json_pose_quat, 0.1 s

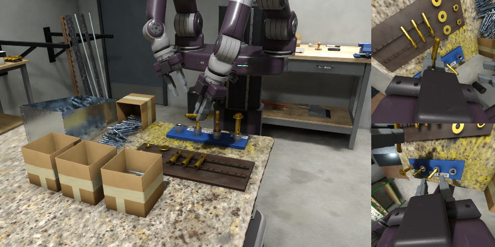R 380 -96 192, -1 41 -91, 12 -91 -41, 32. L 483 11 154, 1 -36 -93, -61 -74 27, 10. Base. Camera 1328 311 509, -85 -35 -39, -37 93 -2
{"right": {"position": [0.380, -0.096, 0.192], "rotation": [0.209, -0.976, -0.058, -0.005], "gripper": 0.032}, "left": {"position": [0.483, 0.011, 0.154], "rotation": [0.169, 0.931, -0.318, 0.066], "gripper": 0.010}, "base": [0.000, 0.000, 0.000]}

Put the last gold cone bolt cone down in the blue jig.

{"right": {"position": [0.396, -0.119, 0.213], "rotation": [0.299, -0.954, -0.020, -0.004]}, "left": {"position": [0.456, -0.020, 0.158], "rotation": [0.239, 0.850, -0.451, 0.130], "gripper": 0.000}, "base": [0.000, 0.000, 0.001]}
